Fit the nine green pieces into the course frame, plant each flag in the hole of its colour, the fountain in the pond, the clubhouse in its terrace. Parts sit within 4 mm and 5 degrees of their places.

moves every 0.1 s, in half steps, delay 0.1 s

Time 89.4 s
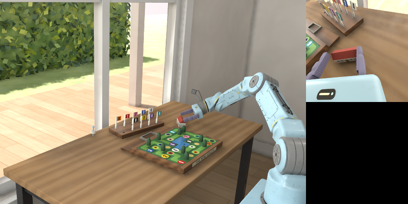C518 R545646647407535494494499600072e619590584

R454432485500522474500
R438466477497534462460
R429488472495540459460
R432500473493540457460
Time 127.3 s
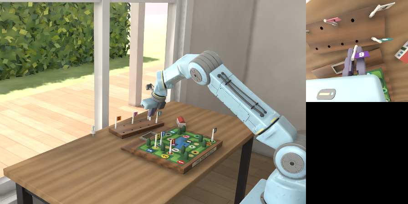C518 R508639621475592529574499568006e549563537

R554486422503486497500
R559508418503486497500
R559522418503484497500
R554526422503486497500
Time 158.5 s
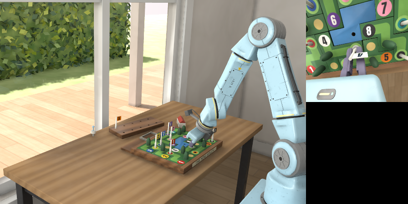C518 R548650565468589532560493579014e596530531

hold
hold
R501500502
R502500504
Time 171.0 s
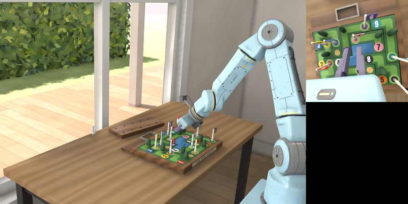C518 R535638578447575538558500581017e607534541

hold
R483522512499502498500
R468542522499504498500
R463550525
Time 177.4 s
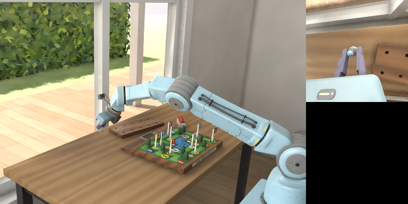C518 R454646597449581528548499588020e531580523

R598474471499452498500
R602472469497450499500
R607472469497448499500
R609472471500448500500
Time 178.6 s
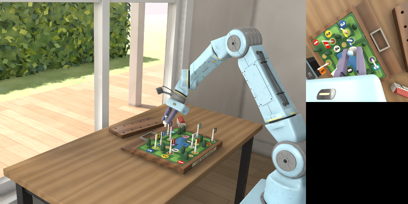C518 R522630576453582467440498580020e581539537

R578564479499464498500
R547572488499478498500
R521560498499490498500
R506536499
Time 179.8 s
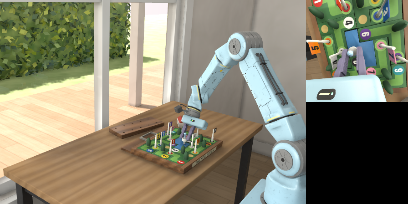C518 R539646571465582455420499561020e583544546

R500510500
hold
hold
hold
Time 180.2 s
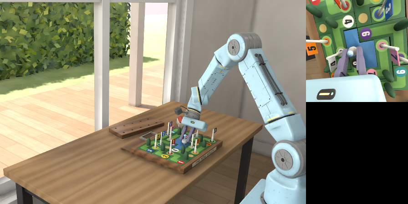C518 R539648571465582455420499560020e583545547

R498504501
R499510503
R499512503
R498510501
hold
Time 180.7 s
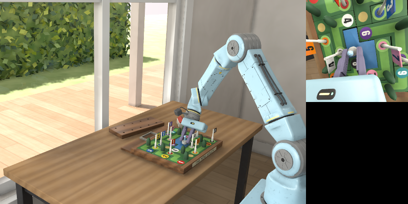C518 R539650571465582455420500560020e582546548

R498502501500502500510
hold
hold
hold
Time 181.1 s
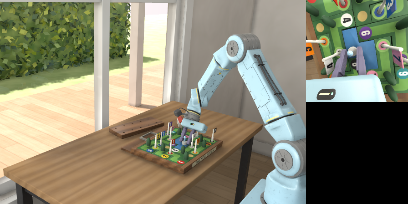C518 R539650571465582455421500561028e582546548

R501496502
R506478508
R510458518502504499500
R511438526502522499500
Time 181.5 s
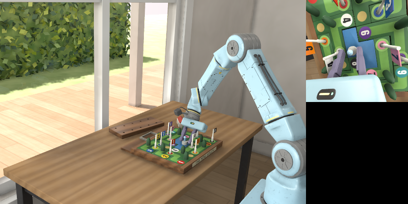C518 R539648572465582455421500561030e583545547

R509428531500544500500
R501450523500560500500
R488482514500570500489
R483502505500574500500
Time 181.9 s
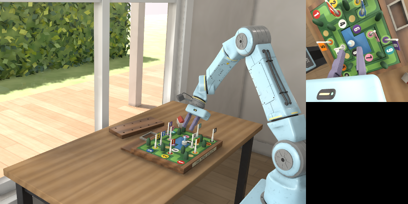C518 R541635578454583468442499582030e588537539

R485508504500574500500
R484508503500574500500
R486510502500574500500
R487508501500566500500e501486471
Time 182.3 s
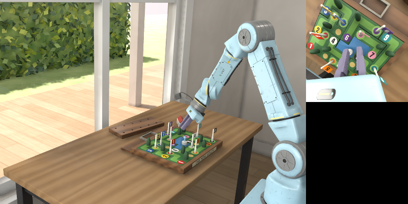C518 R537637579444583497495500600019e587533531

R489508500500556500500
R491506499503550501500
R490506498502544499500
R493504499500536500500
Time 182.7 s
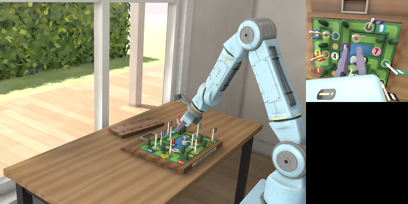C518 R535638579448582523539499592019e585531525

R496502500500520500500
hold
hold
hold
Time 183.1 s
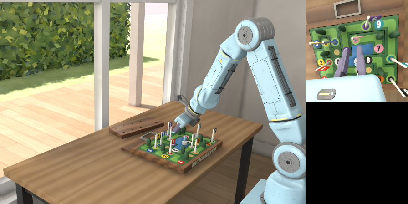C518 R534639579453583531554499584019e583530522

R487520510501498502500
R475542517501496502500
R469550520
R476542515
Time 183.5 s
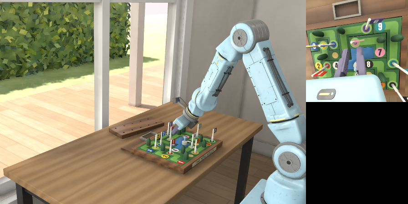C518 R531643581452582530553500585019e578534525

R483524505
R492508497
hold
hold
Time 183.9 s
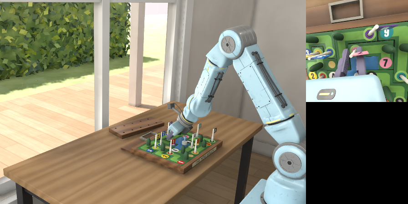C518 R527649582452582530552499585019e571538528

hold
R500500500500500500489
hold
hold
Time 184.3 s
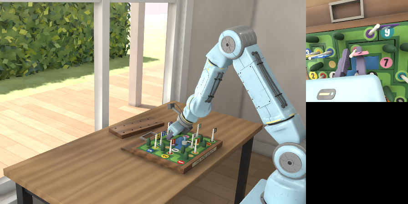C518 R527649582452582530552499585018e571538527

hold
R500498500502504499500
R499496498504508498500
R499496498507512495500
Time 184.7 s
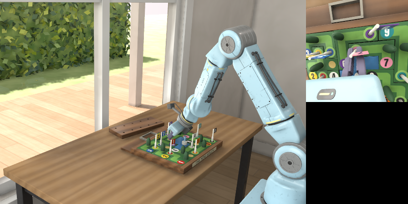C518 R527649582452582531554499584007e571538527

R499496498507514495500
R499496498506510498500
hold
hold
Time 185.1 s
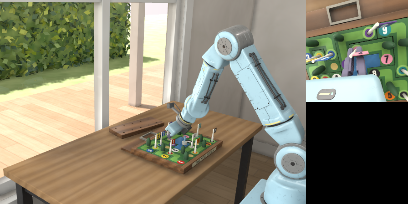C518 R527648582457582539560494580007e566538521

hold
R500504500
R498510501497498499510
hold
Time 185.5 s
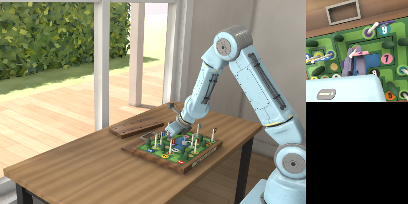C518 R527649582457582539560494580007e566538520

R500502500
hold
hold
hold
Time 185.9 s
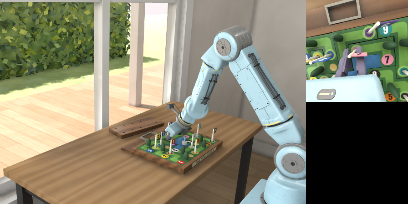C518 R527649582457582538560494580017e566539522

R501500502
R504500505
R506498504
R514488492
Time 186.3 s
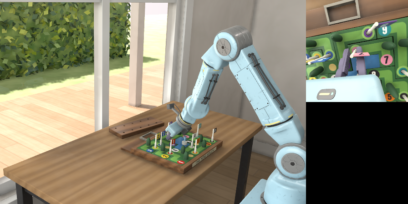C518 R527649582457582538560494580017e566539522

R524476481
R530468483499492498500
R531468491497484497500
R533466495496480495500
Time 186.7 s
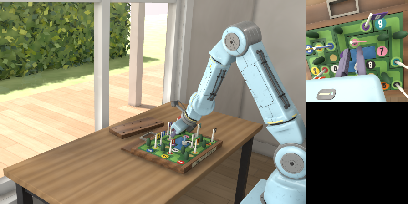C518 R532644579456583535556494582017e572535520

R525472498498480494500
R515484509498480494500
R505496517498478494500
R502498521498478496500
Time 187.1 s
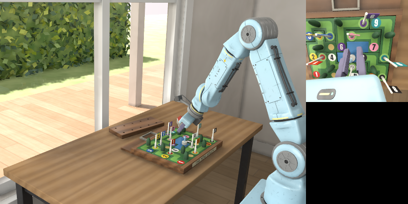C518 R537639580455585527543494590017e586530524

R502498519498478494500e487508510
R502500519498478494500e481510506
R501500522498474494525e478514509
R502500540498458490500e466526523
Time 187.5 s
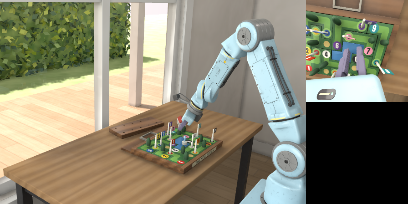C518 R537639584454587519529494595017e584532527

R500502556497442484500e462538543
R502504565498436481500
R504502566501434482500
R502502565503434481500
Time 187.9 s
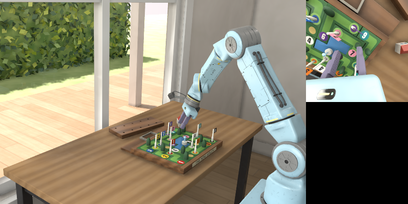C518 R538639597461592498484495599042e578539536

R502504565506432482500
R502504565506434484500
R504502566509434485500
R502502565512434486500
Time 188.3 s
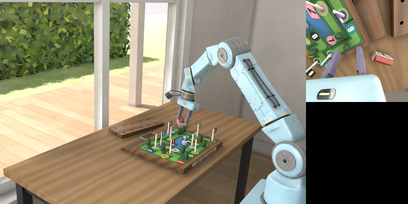C518 R539639611478597486437497578042e575551549

R502502565514434487500
R503504564515434489500
R503504564516434491500
R503502564517436493500
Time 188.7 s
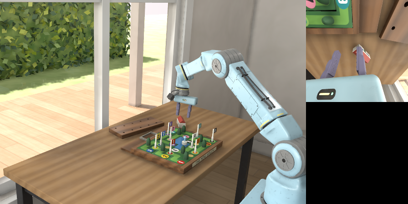C518 R539640625494599489407498537042e573563558

R503504562517438495500
R503516547514450498500
R504524529511468500500
R500518515504486500500
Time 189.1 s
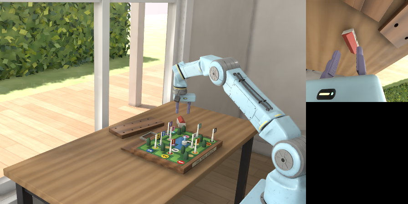C518 R540641636500600498400500499042e573572565

R500506504502496499500
R500500500
hold
R500504500
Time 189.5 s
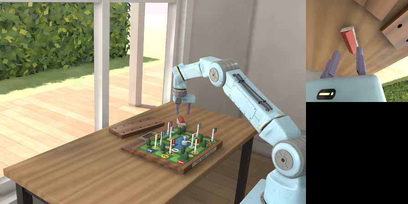C518 R540644638500600501400500492042e573573566

R499520498
R499540498
R499548498
R500542500
